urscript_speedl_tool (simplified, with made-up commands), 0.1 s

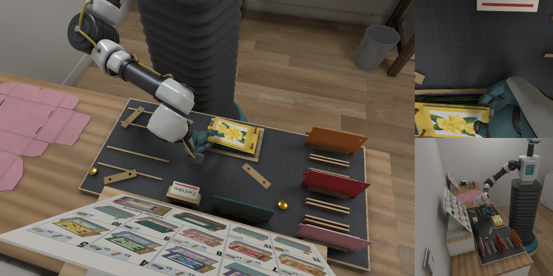R -2 663 424, 70 43 57, -40 90 -18, 14, tips 14 33 125, 24 61 126, 6 62 125, -10 41 58, -22 39 53. Base. Camera 725, -2 85 53, 100 3 0

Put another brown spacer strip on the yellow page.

speedl(in_tool([-0.052, 0.021, -0.028, -0.21, 0.02, 0.01]), a=5)
rq_move(217)
set_thumb([0.000, 0.000, 0.000])
set_index([0.000, 0.000, 0.000])
set_middle([0.000, 0.000, 0.000])
set_ring([0.000, 0.000, 0.000])
set_little([0.000, 0.000, 0.000])
set_base([0.000, 0.000, 0.00])
